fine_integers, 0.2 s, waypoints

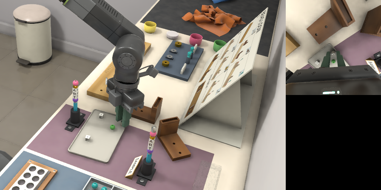R 654 24 847, 0 0 -100, 82 -58 0, 20. Camera 849 -772 1571, -14 78 -61, 96 26 11
65449,2358,84651,-27906,-14402,-40,1957

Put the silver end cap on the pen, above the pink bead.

65395,2404,84192,-27910,-14402,-47,1957
